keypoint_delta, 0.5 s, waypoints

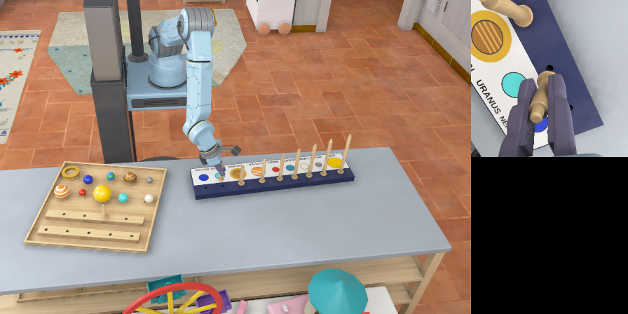R 8 1101 1205, 42 91 -3, -5 -1 -100, 11. Camera 1199, 3 65 76, 100 -5 0

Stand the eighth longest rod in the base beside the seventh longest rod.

R508523499499500490500500512
